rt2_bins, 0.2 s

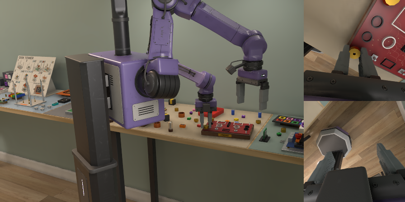R 363 -370 244, 0 0 -100, 0 -100 0, 94. L 427 -37 49, 0 0 -100, 82 -57 0, 23. Base. Camera -508 -1185 600, 48 83 -28, 86 -51 -5

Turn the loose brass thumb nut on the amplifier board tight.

0 128 128 128 128 128 128 0 128 127 128 128 128 49 255 128 128 128
